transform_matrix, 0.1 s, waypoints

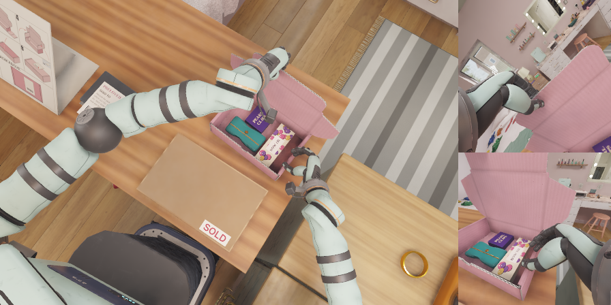R 549 -227 89, 14 66 -74, 98 -19 1, 28, tips 13 19 105, 18 60 105, 3 59 106. L 670 -103 266, 34 -6 -94, -92 19 -34, 0, tips 14 -33 104, 18 -42 105, 7 -42 105. Base. Camera 274 -161 976, 23 9 -97, 45 -89 2
right matrix: 0.136 0.981 0.139 0.549 0.727 -0.194 0.659 -0.227 0.673 0.012 -0.739 0.089; gripper: 0.028; thumb: 0.013 0.019 0.105; index: 0.018 0.060 0.105; middle: 0.003 0.059 0.106
left matrix: -0.196 -0.921 0.338 0.670 -0.981 0.185 -0.063 -0.103 -0.005 -0.344 -0.939 0.266; gripper: 0.000; thumb: 0.014 -0.033 0.104; index: 0.018 -0.042 0.105; middle: 0.007 -0.042 0.105
base: 0.000 0.000 0.000

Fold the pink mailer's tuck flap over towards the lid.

right matrix: 0.137 0.982 0.131 0.548 0.734 -0.189 0.652 -0.227 0.665 0.007 -0.747 0.082; gripper: 0.029; middle: 0.001 0.062 0.108
left matrix: -0.196 -0.857 0.476 0.667 -0.981 0.171 -0.096 -0.104 0.001 -0.485 -0.874 0.262; thumb: 0.017 -0.061 0.089; index: 0.015 -0.024 0.095; middle: 0.004 -0.034 0.100
